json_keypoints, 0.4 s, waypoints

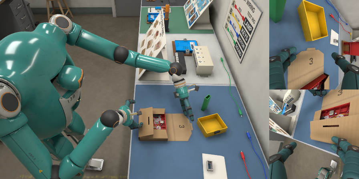R 420 13 80, 31 68 -67, 34 -73 -59, 94, tips 0 -57 146, 12 55 147, -12 53 146. L 679 56 55, 38 -58 -72, 5 -76 65, 97, tips 0 57 146, 12 -56 147, -12 -58 146. Base. Camera 534 -596 881, -13 69 -72, 99 15 -3
{"right": {"points": [383.0, -67.9, 160.1, 400.6, 55.3, 113.5, 439.2, -28.5, 46.3], "thumb": [0.0, -57.3, 145.5], "index": [11.5, 54.7, 146.6], "middle": [-11.5, 53.2, 146.2]}, "left": {"points": [632.9, 126.2, 140.9, 681.7, 11.9, 92.5, 675.6, 100.7, 17.1], "thumb": [0.0, 57.1, 145.6], "index": [11.5, -55.6, 146.6], "middle": [-11.5, -57.7, 145.9]}, "base": [0.0, 0.0, 0.000]}

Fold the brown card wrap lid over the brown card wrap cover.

{"right": {"points": [384.7, -66.7, 149.5, 400.4, 59.0, 105.8, 440.6, -27.7, 34.2], "thumb": [0.0, -57.4, 145.5], "index": [11.5, 58.7, 146.6], "middle": [-11.5, 59.8, 146.8]}, "left": {"points": [632.6, 125.6, 138.9, 681.1, 11.1, 91.0, 674.4, 98.5, 15.4], "thumb": [0.0, 56.7, 145.3], "index": [11.5, -55.9, 146.5], "middle": [-11.5, -54.8, 147.0]}}
